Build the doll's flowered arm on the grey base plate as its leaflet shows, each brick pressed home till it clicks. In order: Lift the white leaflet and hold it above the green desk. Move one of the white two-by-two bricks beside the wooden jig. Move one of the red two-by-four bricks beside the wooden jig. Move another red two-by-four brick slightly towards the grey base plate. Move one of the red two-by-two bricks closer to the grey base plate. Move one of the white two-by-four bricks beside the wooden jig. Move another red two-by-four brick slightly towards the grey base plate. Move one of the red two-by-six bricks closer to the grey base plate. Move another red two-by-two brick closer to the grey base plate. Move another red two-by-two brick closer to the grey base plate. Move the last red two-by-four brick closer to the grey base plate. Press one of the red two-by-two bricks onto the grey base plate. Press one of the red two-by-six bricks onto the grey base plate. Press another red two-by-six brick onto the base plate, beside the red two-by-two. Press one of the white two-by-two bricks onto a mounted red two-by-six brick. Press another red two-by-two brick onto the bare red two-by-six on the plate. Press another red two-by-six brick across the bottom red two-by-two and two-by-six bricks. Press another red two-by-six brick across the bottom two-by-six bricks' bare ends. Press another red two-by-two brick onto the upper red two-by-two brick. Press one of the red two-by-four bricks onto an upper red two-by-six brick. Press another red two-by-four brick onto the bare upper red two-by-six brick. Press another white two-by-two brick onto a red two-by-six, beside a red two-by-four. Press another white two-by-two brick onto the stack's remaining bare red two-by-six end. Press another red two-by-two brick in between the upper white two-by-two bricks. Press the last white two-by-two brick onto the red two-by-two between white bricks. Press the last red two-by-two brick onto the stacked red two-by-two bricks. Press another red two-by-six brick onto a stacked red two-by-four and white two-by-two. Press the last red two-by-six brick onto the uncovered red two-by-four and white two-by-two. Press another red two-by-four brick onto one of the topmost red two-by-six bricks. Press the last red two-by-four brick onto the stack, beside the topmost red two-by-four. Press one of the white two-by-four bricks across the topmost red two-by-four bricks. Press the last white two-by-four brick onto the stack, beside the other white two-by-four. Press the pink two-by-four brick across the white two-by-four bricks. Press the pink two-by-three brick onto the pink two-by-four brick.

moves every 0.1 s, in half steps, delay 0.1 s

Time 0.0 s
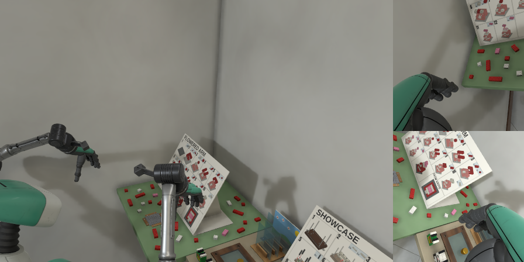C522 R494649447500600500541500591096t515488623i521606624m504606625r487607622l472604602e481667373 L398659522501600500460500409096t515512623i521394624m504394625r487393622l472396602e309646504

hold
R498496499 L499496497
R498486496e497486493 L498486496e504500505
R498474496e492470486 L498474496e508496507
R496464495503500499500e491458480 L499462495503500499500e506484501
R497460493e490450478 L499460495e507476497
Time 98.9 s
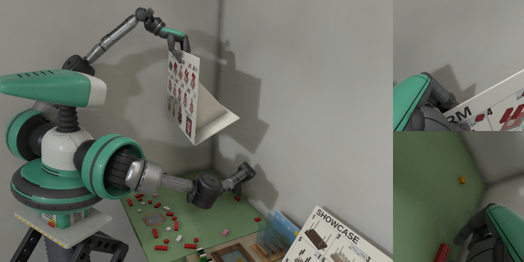C522 R558711565529594518445500584011t514528624i515566626m506544574r490540566l478539559e512646473 L489551552528591471405523479000t515465624i521452625m505454623r488456621l472451609e388566554

hold
hold
R501502498499500497500t501495500i500505500
R501506498t501492500i500507500
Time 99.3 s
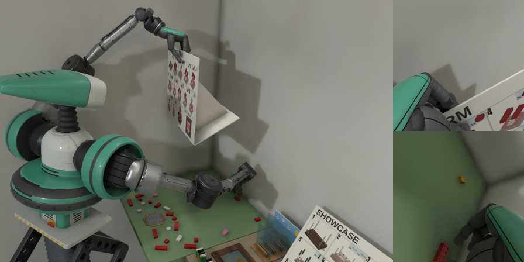C522 R558711565529594518445501584013t515528625i515567626m506544574r490540566l478539559e512646473 L489551552528591471405523479000t515465624i521452625m505454623r488456621l472451609e388566554

R499512497t500493500
R498516499
R500522500t500499500
R500524500
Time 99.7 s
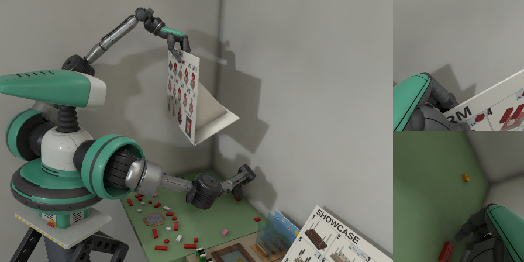C522 R558715565530594518445501584022t515521625i515572626m506544574r490540566l478539559e511648474 L489551552528591471405523479000t515465624i521452625m505454623r488456621l472451609e388566554

R498518499
R498508499e501498503
R500502500e502494501
hold
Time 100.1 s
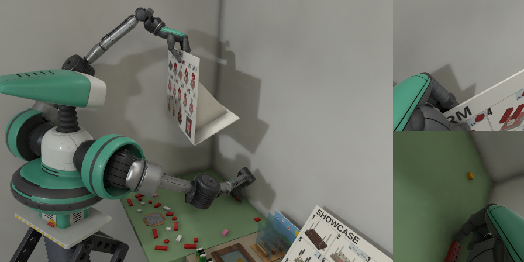C522 R558717565530594518445501584023t515521625i515572626m506544574r490540566l478539559e511648475 L489551552528591471405523479000t515465624i521452625m505454623r488456621l472451609e388566554

hold
hold
Rt500506500i499494500
R501500498i500494500
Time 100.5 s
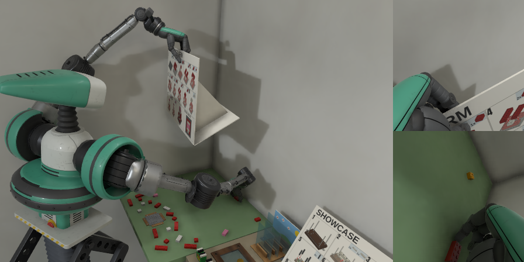C522 R558717565530594518445501584021t515522625i515572626m506544574r490540566l478539559e511648475 L489551552528591471405523479000t515465624i521452625m505454623r488456621l472451609e388567554

Rt500506500i500493500
Rt500501500i500497499
Rt501505499i501492498m500500499
Rt501509498i501489497m500500497r500500497l501501498
